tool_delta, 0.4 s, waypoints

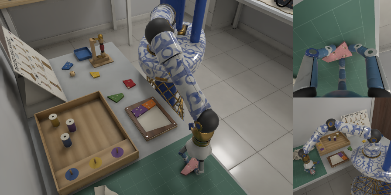R 184 793 451, 0 100 0, 94 0 -35, 39, tips 0 -27 147, 24 13 146, -25 15 147. Base. Camera 808, 0 70 71, 100 0 0

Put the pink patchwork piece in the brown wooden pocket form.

R499500474500500500485t500503499i497499499m505496498
